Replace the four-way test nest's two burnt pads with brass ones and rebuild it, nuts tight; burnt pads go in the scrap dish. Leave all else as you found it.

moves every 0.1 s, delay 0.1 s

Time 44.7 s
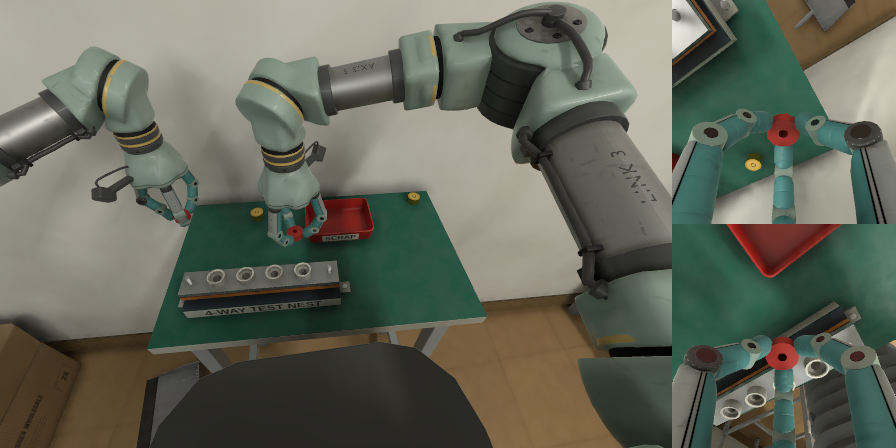C546 R482601341500600500545500411023t500479647i517509646m484509646e550529329 L426602355500600500400500493023t500520646i517491646m483490646e389554297

R486498512501525500500 L496529514
R485499513501525501500 L498532508
R485503513501524501500 L499532503
R486510512500524501500 L500530500
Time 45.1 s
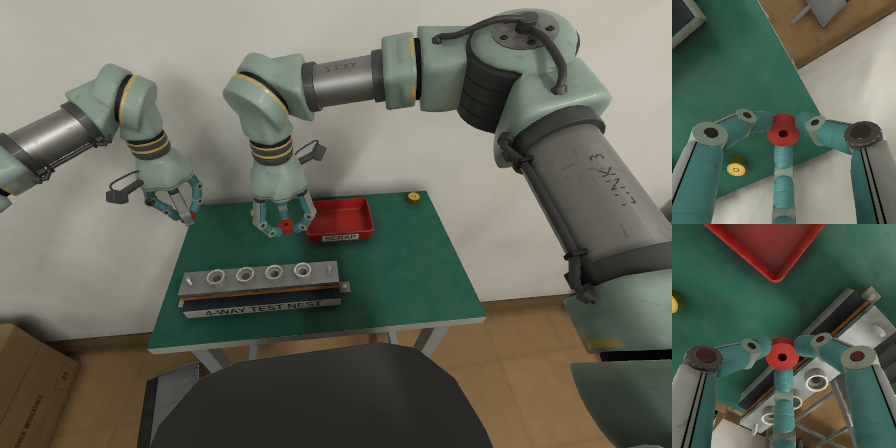C546 R478601345500600500520500402023t500479647i517509646m484509646e545530329 L425611360500600500400500493023t500520646i517491646m483490646e390560298

R489527510500519500500 L501526499
R493545506500514500500t500514494m508491495 L501522499
R497553503 L501517499
R499552501 L501514499
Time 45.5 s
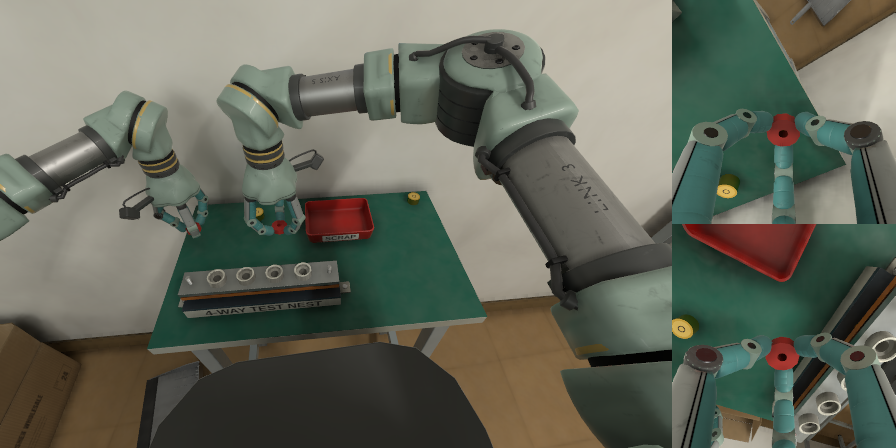C546 R474607349500600500501500400023t500479647i517509646m484509646e541535330 L424619360500600500400500493023t500520646i517491646m483490646e391564298

R500541500 L501511499
R501531499 L501509499
R501518499
hold
